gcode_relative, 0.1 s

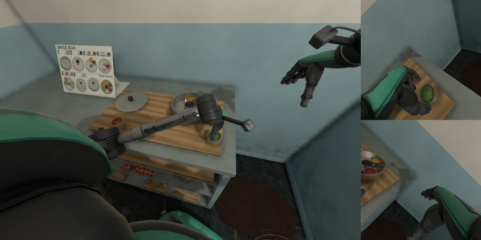R 581 -80 255, 0 0 -100, 91 42 0, 96, tips 15 -12 123, 21 106 124, 4 106 125, -13 107 122, -28 104 102. L 460 99 83, 0 0 -100, -100 1 0, 44, tips 15 -7 124, 15 -87 125, 6 -43 75, -10 -40 66, -21 -39 60. Base. Camera 113 42 505, 57 38 -73, 50 -86 -5

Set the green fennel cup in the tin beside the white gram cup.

T2 G91 G1 X-0.1 Y1.1 Z-9.8 A0.0 B0.0 C0.0 S45.3
